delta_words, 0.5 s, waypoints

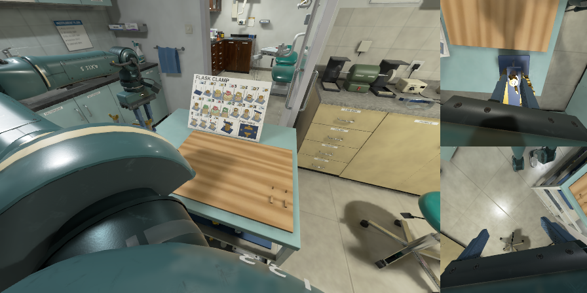R 428 190 -47, 0 100 0, -64 0 77, 110. L -280 307 510, 0 100 0, -47 0 -88, 28. Base. Head 50 40. Camera 515, 0 65 76, 100 0 0

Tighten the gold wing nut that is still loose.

R right 0 L left 9 up 30 away 3 ccw 11 B500500500
